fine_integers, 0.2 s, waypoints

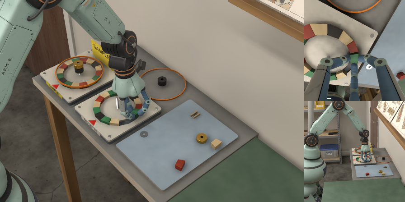R 447 39 36, 6 -13 -99, -7 -99 13, 17, tips 0 -19 146, 15 9 146, -11 6 143. Base. Camera -82 -757 1002, 43 58 -69, 80 -60 -1
44673,3896,3633,30081,-973,952,1655,0,-1879,14595,1530,932,14561,-1055,595,14347,0,0,0

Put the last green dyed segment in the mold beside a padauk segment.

44644,4036,3527,30417,-986,744,171,0,-1480,14420,1182,387,14347,-1099,600,14339,3,1,0
